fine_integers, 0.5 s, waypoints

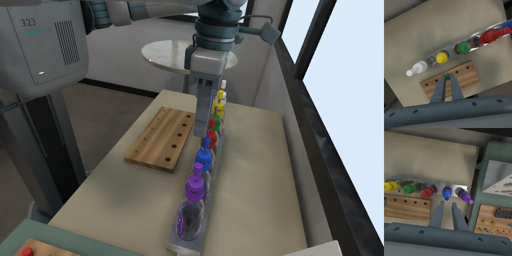R 638 -94 303, 0 0 -100, 15 -99 0, 25. L 551 159 247, -1 0 -100, -11 -99 0, 14. Base. Camera 735 -447 559, -26 77 -59, 92 38 9
63808,-9426,30267,31297,2368,45,2456,55075,15859,24666,31338,-1774,-200,1437,0,0,0

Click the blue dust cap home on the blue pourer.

53281,-15380,30790,31329,2274,-4,3956,62117,8030,31547,31319,2362,-48,28,34,-14,1
